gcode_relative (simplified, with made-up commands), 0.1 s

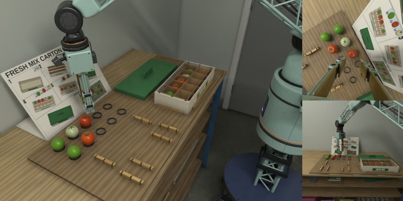R 762 609 121, -1 -2 -100, 79 -61 0, 58. Base. Camera 161 1184 695, 39 -72 -58, -88 -48 1

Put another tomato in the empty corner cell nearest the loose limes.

G91 G1 X1.2 Y3.4 Z-5.5 A0.5 B-0.1 C0.2 S57.6
